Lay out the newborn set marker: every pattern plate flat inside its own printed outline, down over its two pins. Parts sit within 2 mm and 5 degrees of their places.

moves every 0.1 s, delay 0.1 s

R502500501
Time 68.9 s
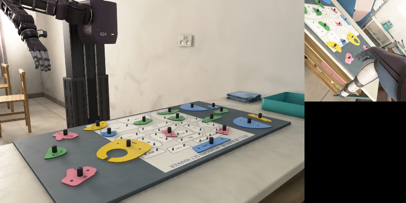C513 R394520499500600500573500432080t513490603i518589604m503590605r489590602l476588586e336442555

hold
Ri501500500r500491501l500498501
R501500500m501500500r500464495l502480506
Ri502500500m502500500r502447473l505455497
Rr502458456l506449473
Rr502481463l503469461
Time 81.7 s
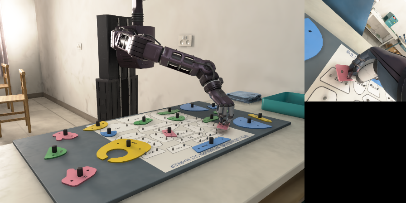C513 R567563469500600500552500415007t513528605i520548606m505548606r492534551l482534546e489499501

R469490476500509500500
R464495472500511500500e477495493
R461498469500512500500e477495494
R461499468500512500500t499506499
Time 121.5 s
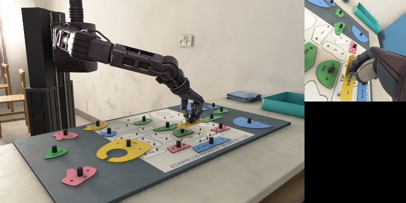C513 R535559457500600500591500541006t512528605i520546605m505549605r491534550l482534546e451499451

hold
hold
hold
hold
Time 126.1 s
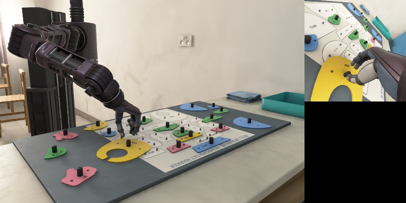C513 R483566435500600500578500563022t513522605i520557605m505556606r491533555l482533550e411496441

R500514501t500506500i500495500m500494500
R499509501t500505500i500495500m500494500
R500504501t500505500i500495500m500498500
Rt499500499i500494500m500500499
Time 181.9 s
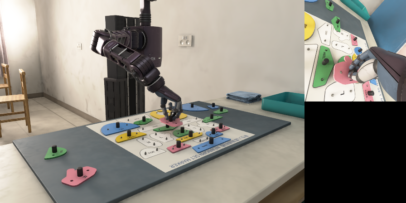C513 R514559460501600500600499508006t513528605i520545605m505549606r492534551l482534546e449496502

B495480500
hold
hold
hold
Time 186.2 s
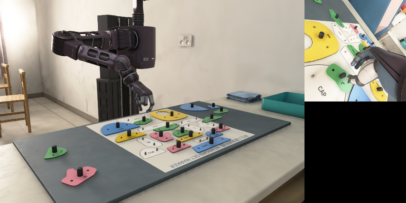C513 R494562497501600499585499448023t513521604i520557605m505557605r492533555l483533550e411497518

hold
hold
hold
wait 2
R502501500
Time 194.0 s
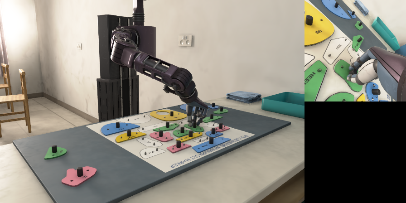C513 R542570481499600500577501563021t512519605i519551607m505555605r491535551l482534546e474505498

R505476509500503500500i501503499l500500501
R512479517500507500500t500502500i501499500r500500502l500500501
R520484526500511500500l500500501e497486498
R526489533500514500500l500500501e501486499
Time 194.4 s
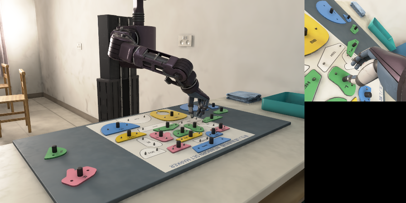C513 R546562485499600500581501558023t512521604i520557605m505556605r492535554l481534547e472499497

R528494536500516499500r500499501l500500501e504486500
R529497537500516499500
R528502536500515499500l501499502
R524506532500514499500
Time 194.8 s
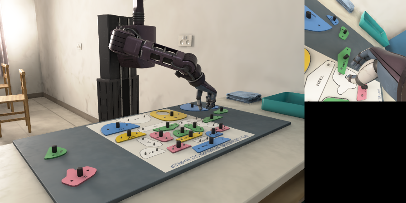C513 R556559497499600500591501541022t512522604i520557605m505556605r492534555l481534548e475495497

R518508524501511499500
R511508515501507499500
R505506508
R501502504500501500500
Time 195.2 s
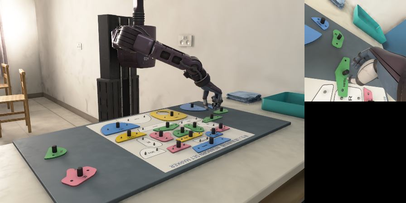C513 R565563508500600500597500526022t512522604i520557605m505556605r492534555l482533550e482493499

hold
R500499501
R500501501
R500509501
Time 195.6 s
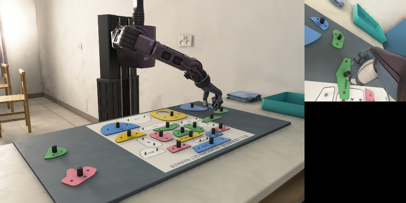C513 R565563508500600500597500526022t512522604i520557605m505556605r492534555l482533550e482493499

R501516500499500500500t500505500i500496500m500495500
R501517500e505506501
R500513501i500496500m500495500
R500507501t500504500i500496500m500495500
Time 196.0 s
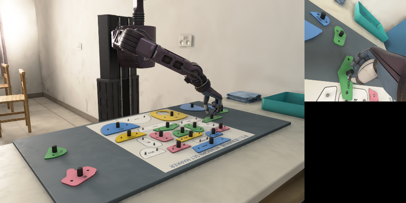C513 R565569508500600500597500526016t512525604i520554605m505553605r492534555l482533550e484496499

R500503501t500504500i500496500m500495500
Rt500504500i500496500m500495500
Rt500499500i500496500m501500500
Ri500495500m500501499
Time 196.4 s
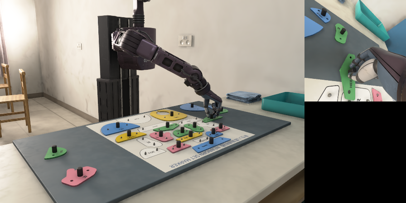C513 R565571508500600500597500526009t513528605i520550605m505549606r492534555l482533550e484497499

Rt500504499i499500500m500498499
Rt500508498i499500499m500496499r500500499l500500499
Ri499500499r500500498l500500498
Ri500498499r500500497
Rt500506499l500500498
hold
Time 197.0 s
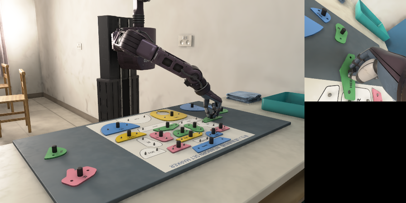C513 R565571508500600500597500526008t513528605i520549605m506548606r492534553l482533548e484497499

hold
R500500502r500501499l500501499
hold
hold
R500495502
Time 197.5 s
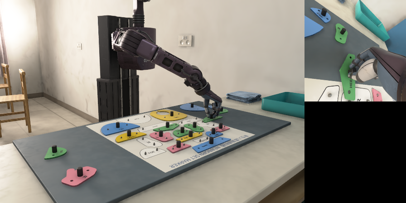C513 R565571508500600500597500526008t513528605i520549605m506548606r492534552l482534546e484497499

R499488502e497492499
R497481500e494486498
R492477499t501506498m499495498r500500499
R483479497500501500500
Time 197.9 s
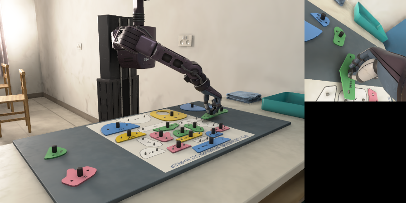C513 R564566508500600500597500526008t513528605i520549605m506548606r492534551l482534546e483493499

R474484494
R465492491
R460498490
R463504491500501500500
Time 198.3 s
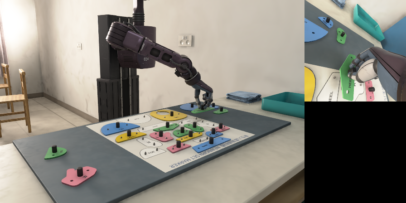C513 R553560504500600499597500525007t513528605i520549605m505548606r492534551l482534546e472490497

R469510493
R480516496t499505499
R490518498e496505500
R496513499
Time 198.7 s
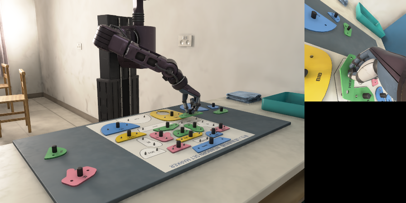C513 R541566501500600500597500524008t513528605i520549605m505547606r492534551l482534546e460493497

hold
hold
hold
R501500502498497501500
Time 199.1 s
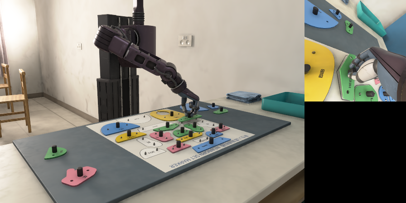C513 R541568501500600500597500524008t513528605i520549605m505547606r492534551l482534546e460493497

R501501502497494502500
R501503502498495502500
R500506501
R500507501
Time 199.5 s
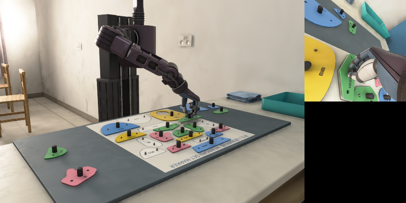C513 R541569501498600497595503530008t513528605i520549605m505547606r492534551l482534546e462493497

R500506501
hold
hold
hold
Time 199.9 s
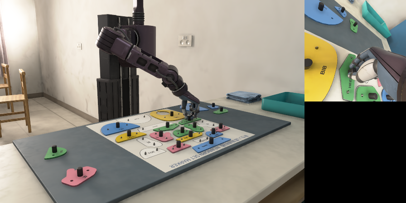C513 R541571501498600497595503530008t513528605i520549605m505547606r492534551l482534546e462494497

Rt499503499i500499500m500498499
R500499501t500501500i500499500m500499500
Rt500498500i500502500m500502500
Rt500496500i500505500m500504500
Rt500493500i500508500m500510500r500500501l500500501
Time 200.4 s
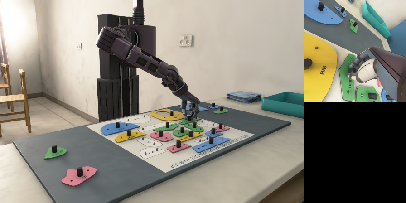C513 R541571501498600497595503530012t513526605i520551605m505549606r492534551l482534546e462494497

R500497501t500495499i500506500r500500502l500499502
R500488502t500498499m500505499r500499503l501499502
R502479503500501500500l501499502
R509477509500503500500r500500502
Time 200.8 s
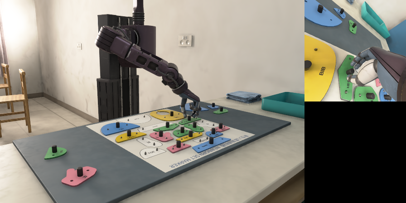C513 R541568501498600497596503529023t513521604i520556605m505557605r492534553l482533548e462494497

R518480517500507500500l500500502
R530485527500511500500r500500501l500500501
R539490534500515499500r500500501e535496502
R544494538501517499500
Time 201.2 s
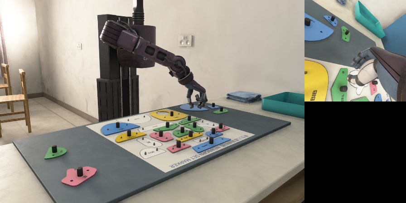C513 R552560511498600497599502515023t513522604i520556605m505557605r492534555l482533550e471488497

R544497538501517499500
R544498538501517499500
R543500538500517498500
R541503536500517498500
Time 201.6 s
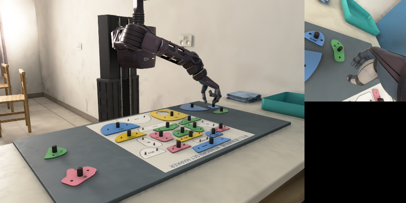C513 R569559525498600499600501494023t513522604i520557605m505557605r492534555l482533550e486491500

R537506532501515499500e545510521
R528509525501511499500
R518509516500507499500
R507506508
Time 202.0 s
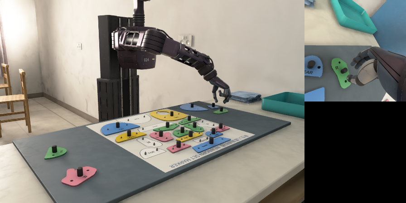C513 R583563537500600500597500474023t513522604i520557605m505557605r492534555l482533550e506497509

hold
hold
hold
R500508502
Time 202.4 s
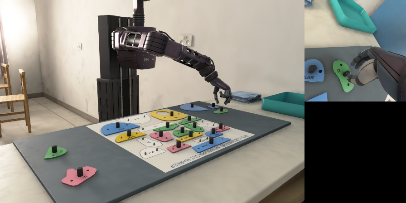C513 R584564537500600500596500474023t513522604i520557605m505557605r492534555l482533550e506498509

R501516502t500504500i500495500m501496500
R501518502
R500513502t500504500i500495500m500496500
R499508501t500503500i500495500m500496500
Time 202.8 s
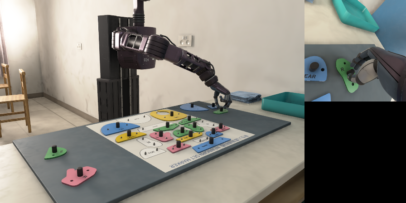C513 R584570538500600500597500474016t513525604i520552605m506554605r492534555l482533550e507501510

R500504501t500503500i500495500m500496500
Rt500503500i500495500m500496500
Rt500503500i500495500m500496500
Rt500499500i499494500m500501500
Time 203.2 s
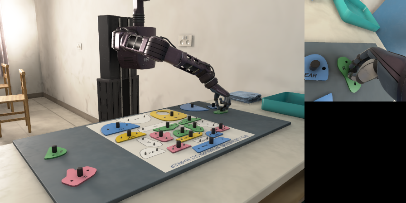C513 R584571537500600500597500474008t513527605i521547606m505550605r492534555l482533550e507503510

Rt500503499i499498499m500499499
Rt500506498i499499498m500498499r500500498l500500498
Rt500505499i499499498
Rt501506499i499498498m500497499r500500497
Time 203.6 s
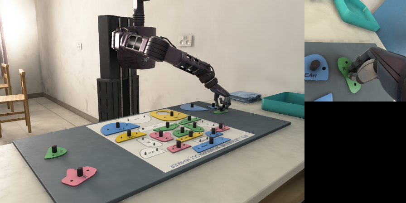C513 R584571537500600500597500474007t512527604i520545606m506550605r492534554l482533549e507503510

Rl500501498
hold
R499494501i500497499r500501499
R499488501500501500500
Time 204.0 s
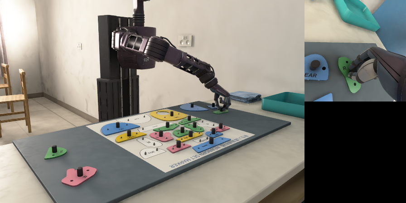C513 R584571537500600500597500474007t513528604i520546605m506550605r492534552l482534547e507503510

R497481499500502500500
R494477495500503500500e493484494
R486479486500507500500e487483491
R478484477500512500500
